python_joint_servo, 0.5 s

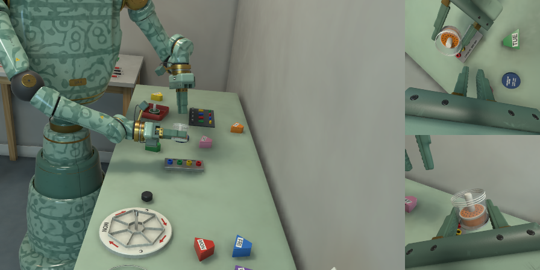R joints 43 -6 -86 52 -107 -26 -51, 481 222 120, 55 84 -2, 69 -44 57, 51. L joints 8 35 -10 130 78 -124 155, 396 272 168, 36 -9 -93, -92 14 -37, 17. Torso joints 409. Base. Camera 1428 -431 688, -71 55 -44, 57 82 11
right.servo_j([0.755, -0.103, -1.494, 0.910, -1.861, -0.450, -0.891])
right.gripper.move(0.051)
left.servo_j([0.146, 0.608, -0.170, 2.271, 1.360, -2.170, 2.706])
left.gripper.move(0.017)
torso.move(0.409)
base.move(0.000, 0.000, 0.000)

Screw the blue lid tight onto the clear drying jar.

right.servo_j([0.754, -0.102, -1.490, 0.915, -1.859, -0.447, -0.898])
right.gripper.move(0.042)
left.servo_j([-0.039, 0.788, -0.114, 2.206, 1.600, -2.236, 2.593])
left.gripper.move(0.074)
